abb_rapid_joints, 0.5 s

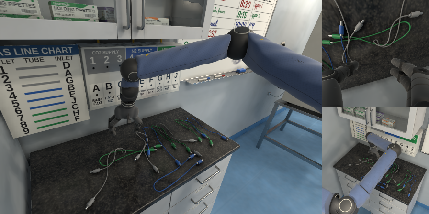R joints 109 28 -119 85 -68 3 96, 951 -214 121, 25 -8 -97, 63 77 10, 88, tips 0 -57 177, 15 53 178, -15 54 178. Torso joints 683. Base. Camera 412 258 644, 50 -73 -47, -80 -59 7
MoveAbsJ [108.6,28.0,-118.6,84.9,-67.6,3.0,96.2], vmax, fine, tool0;
g_MoveTo 88.2;
Set_thumb [0.0,-57.3,176.7];
Set_index [15.2,52.9,178.2];
Set_middle [-15.2,53.7,178.4];
Set_torso [683.2];
Set_base [0.0,0.0,0.0];

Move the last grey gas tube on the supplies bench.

MoveAbsJ [106.4,20.0,-117.0,77.4,-69.2,8.3,97.8], vmax, fine, tool0;
g_MoveTo 49.9;
Set_thumb [0.0,-40.6,166.7];
Set_index [15.2,29.4,160.8];
Set_middle [-15.2,29.8,160.2];
